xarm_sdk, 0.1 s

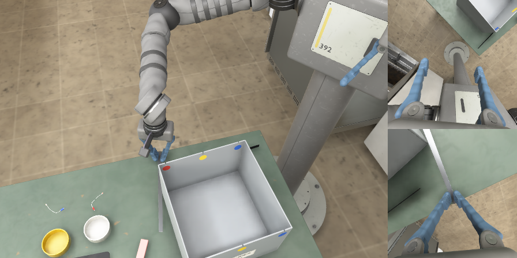R 546 -320 14, 1 0 -100, 54 -84 1, 6. L 316 125 402, 0 0 -100, -7 -100 0, 124. Camera 919 102 894, -48 -36 -80, -62 79 1
right.set_servo_cartesian([546.3, -320.0, 13.6, 179.7, -0.4, 32.9])
right.set_gripper_position(43)
left.set_servo_cartesian([316.1, 125.1, 402.2, 179.9, 0.0, -3.8])
left.set_gripper_position(850)

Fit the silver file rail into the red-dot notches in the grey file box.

right.set_servo_cartesian([521.4, -304.0, 8.1, 179.9, 0.0, 20.9])
right.set_gripper_position(26)
left.set_servo_cartesian([316.3, 125.0, 402.1, 179.9, 0.0, -3.8])
